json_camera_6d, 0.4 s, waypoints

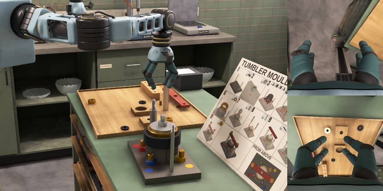R 56 -41 1419, -2 95 31, -94 8 -32, 40, tips 19 -28 131, 19 29 131, -19 27 131, -19 -27 131. L -297 -286 1844, -1 95 32, 68 25 -69, 112, tips 19 66 131, 19 -66 131, -19 -66 131, -19 66 131. Base. Camera 576, 1 -95 -32
{"right": {"position": [0.056, -0.041, 1.419], "rotation": [0.331, 0.299, -0.895, -0.943, 0.081, -0.321], "gripper": 0.040, "thumb": [0.019, -0.028, 0.131], "index": [0.019, 0.029, 0.131], "middle": [-0.019, 0.027, 0.131], "ring": [-0.019, -0.027, 0.131]}, "left": {"position": [-0.297, -0.286, 1.844], "rotation": [0.733, -0.213, 0.646, 0.680, 0.246, -0.691], "gripper": 0.112, "thumb": [0.019, 0.066, 0.131], "index": [0.019, -0.066, 0.131], "middle": [-0.019, -0.066, 0.131], "ring": [-0.019, 0.066, 0.131]}, "base": [0.000, 0.000, 0.000]}

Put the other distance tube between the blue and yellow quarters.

{"right": {"position": [0.079, -0.077, 1.562], "rotation": [0.421, 0.295, -0.858, -0.907, 0.131, -0.400], "gripper": 0.040, "thumb": [0.019, -0.028, 0.131], "index": [0.019, 0.029, 0.131], "middle": [-0.019, 0.028, 0.132], "ring": [-0.019, -0.028, 0.131]}, "left": {"position": [-0.298, -0.287, 1.844], "rotation": [0.733, -0.212, 0.646, 0.680, 0.245, -0.691], "gripper": 0.112, "thumb": [0.019, 0.066, 0.131], "index": [0.019, -0.066, 0.131], "middle": [-0.019, -0.066, 0.131], "ring": [-0.019, 0.066, 0.131]}, "base": [0.000, 0.000, 0.001]}
